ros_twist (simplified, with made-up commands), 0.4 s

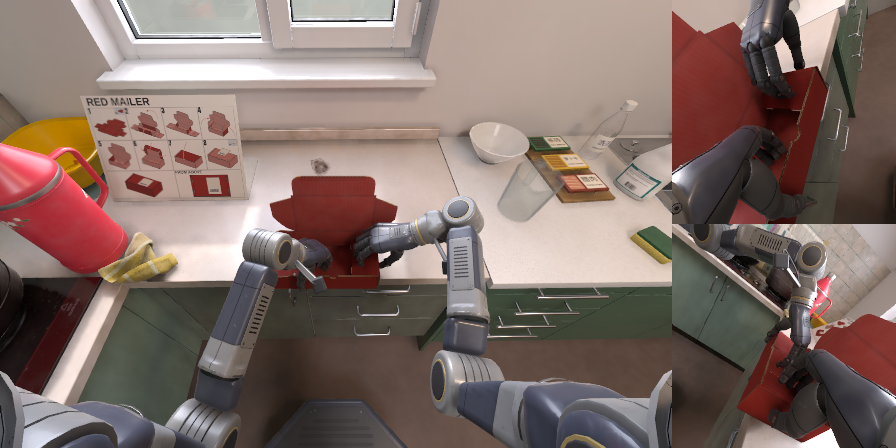R 464 -88 854, 1 29 -96, 4 96 29, 38, tips 15 20 125, 21 73 126, 4 73 125, -12 73 122, -27 75 109. L 445 57 821, -6 11 -99, -75 65 12, 62, tips 18 -7 124, 20 -85 124, 4 -83 125, -12 -79 121, -27 -80 109. Base. Head 0 52. Camera 106 0 1467, 62 0 -79, 0 -100 0

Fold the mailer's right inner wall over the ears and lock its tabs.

right_twist: {linear: {x: 0.000, y: -0.005, z: -0.024}, angular: {x: -0.67, y: 0.02, z: 0.00}}
right_gripper: {position: 0.024}
right_thumb: {thumb_x: 0.003, thumb_y: 0.019, thumb_z: -0.003}
right_index: {index_x: 0.000, index_y: -0.010, index_z: -0.003}
right_middle: {middle_x: 0.000, middle_y: -0.006, middle_z: -0.003}
right_ring: {ring_x: 0.000, ring_y: -0.010, ring_z: 0.000}
right_little: {little_x: 0.000, little_y: -0.016, little_z: 0.000}
left_twist: {linear: {x: 0.000, y: 0.000, z: 0.000}, angular: {x: 0.00, y: 0.00, z: 0.00}}
left_gripper: {position: 0.059}
left_thumb: {thumb_x: -0.002, thumb_y: 0.003, thumb_z: 0.000}
left_index: {index_x: 0.000, index_y: 0.000, index_z: 0.000}
left_middle: {middle_x: 0.000, middle_y: 0.000, middle_z: 0.000}
left_ring: {ring_x: 0.000, ring_y: 0.000, ring_z: 0.000}
left_little: {little_x: 0.000, little_y: 0.000, little_z: 0.000}
cmd_vel: {linear: {x: 0.000, y: 0.000}, angular: {z: 0.000}}
head: {pan: 0.00, tilt: 0.00}
